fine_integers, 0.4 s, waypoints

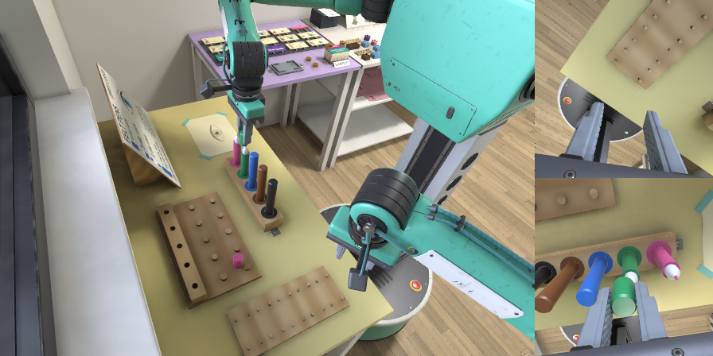R 476 -227 190, 1 0 -100, -8 -100 0, 22. L 477 189 202, -17 -8 -98, 43 -90 0, 40. Base. Camera 812 344 733, -41 -55 -72, -85 53 8
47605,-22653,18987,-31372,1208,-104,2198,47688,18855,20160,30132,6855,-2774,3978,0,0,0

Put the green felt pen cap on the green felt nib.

46989,-23389,19061,-31393,1215,-41,0,47764,18894,20118,30130,6852,-2777,3978,10,0,-2
